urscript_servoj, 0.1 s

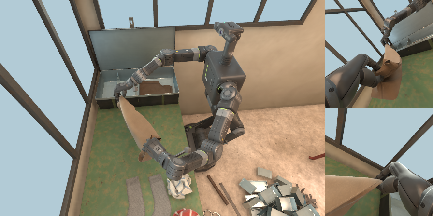R joints 94 -3 -84 51 47 -65 67, 687 77 1096, 25 11 -96, 97 -8 24, 0, tips 15 39 125, 22 51 126, 5 51 126, -12 47 122, -28 49 109. L joints 51 52 6 65 100 -98 -56, 501 451 1128, 29 -44 -85, -47 71 -53, 4, tips 15 -36 124, 22 -54 126, 10 -56 128, -13 -47 122, -27 -49 109. Torso joints 322. Base. Camera 489 870 1933, -7 -64 -77, -99 11 0
servoj([1.6482, -0.0540, -1.4584, 0.8856, 0.8153, -1.1420, 1.1741]) # right
rq_move(255) # right
set_thumb([0.015, 0.039, 0.125]) # right
set_index([0.022, 0.051, 0.126]) # right
set_middle([0.005, 0.051, 0.126]) # right
set_ring([-0.012, 0.047, 0.122]) # right
set_little([-0.028, 0.049, 0.109]) # right
servoj([0.8873, 0.8995, 0.1131, 1.1265, 1.7489, -1.7134, -0.9832]) # left
rq_move(244) # left
set_thumb([0.015, -0.036, 0.124]) # left
set_index([0.022, -0.054, 0.126]) # left
set_middle([0.010, -0.056, 0.128]) # left
set_ring([-0.013, -0.047, 0.122]) # left
set_little([-0.027, -0.049, 0.109]) # left
set_torso([0.322])
set_base([0.000, 0.000, 0.0000])

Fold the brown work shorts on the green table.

servoj([1.6624, -0.1002, -1.4688, 0.8084, 0.8231, -1.1331, 1.0939]) # right
set_thumb([0.020, 0.079, 0.102]) # right
set_index([0.018, 0.026, 0.113]) # right
set_middle([0.005, 0.037, 0.119]) # right
set_ring([-0.012, 0.048, 0.122]) # right
set_little([-0.027, 0.049, 0.109]) # right
servoj([0.8073, 0.8954, 0.1230, 1.1174, 1.7311, -1.7068, -1.0567]) # left
rq_move(255) # left
set_thumb([0.021, -0.075, 0.103]) # left
set_index([0.019, -0.030, 0.115]) # left
set_middle([0.005, -0.039, 0.119]) # left
set_ring([-0.013, -0.048, 0.121]) # left
set_base([0.000, 0.000, 0.0001])
